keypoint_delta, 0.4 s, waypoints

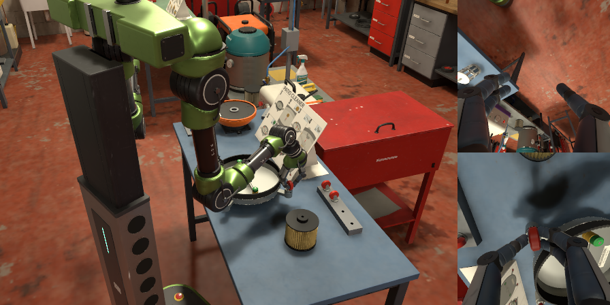R 222 988 1274, -10 99 -1, -95 -10 -29, 12, tips 0 -15 145, 12 13 146, -12 14 147. L -485 829 1756, 4 99 15, -92 -2 38, 74, tips 0 46 146, 12 -45 147, -12 -45 146. Base. Camera 1099, -1 55 84, 100 2 0

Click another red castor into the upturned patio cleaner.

R499511500489499497512501504t500522490i500481491m500480491 L500500500496500502504501499t500500500i500500500m500500500 B500500500
